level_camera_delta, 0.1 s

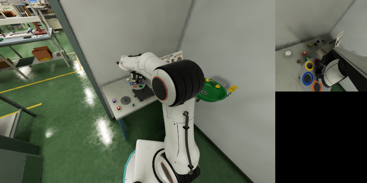R 2 574 633, -1 100 1, 68 0 74, 13, tips 21 44 177, 34 79 178, 9 77 178, -14 60 80, -31 59 72. Base. Head 6 48. Camera 722, 0 75 66, 100 0 0

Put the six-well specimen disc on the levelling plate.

R515499498499519499487t503527491i497485494m499488494r500500500l501500500
